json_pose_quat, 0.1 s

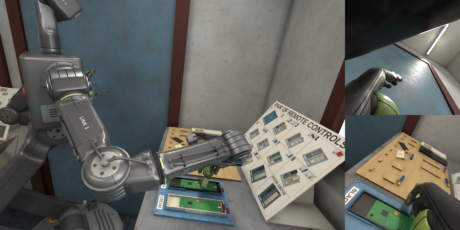R 365 -491 40, -18 11 -98, 65 76 -3, 29, tips 16 16 107, 16 78 108, 6 43 74, -10 41 65, -21 39 59. L 218 147 264, 84 -24 49, 44 -24 -86, 96, tips 15 12 123, 21 -106 124, 4 -106 125, -13 -107 122, -28 -104 102. Base. Camera -18 -821 435, 56 76 -33, 81 -58 8
{"right": {"position": [0.365, -0.491, 0.040], "rotation": [0.102, -0.344, -0.933, -0.023], "gripper": 0.029, "thumb": [0.016, 0.016, 0.107], "index": [0.016, 0.078, 0.108], "middle": [0.006, 0.043, 0.074], "ring": [-0.010, 0.041, 0.065], "little": [-0.021, 0.039, 0.059]}, "left": {"position": [0.218, 0.147, 0.264], "rotation": [0.483, -0.325, 0.383, -0.717], "gripper": 0.096, "thumb": [0.015, 0.012, 0.123], "index": [0.021, -0.106, 0.124], "middle": [0.004, -0.106, 0.125], "ring": [-0.013, -0.107, 0.122], "little": [-0.028, -0.104, 0.102]}, "base": [0.000, 0.000, 0.000]}

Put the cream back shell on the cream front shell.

{"right": {"position": [0.365, -0.491, 0.050], "rotation": [0.104, -0.343, -0.933, -0.027], "ring": [-0.010, 0.041, 0.066]}, "left": {"position": [0.217, 0.147, 0.264]}}
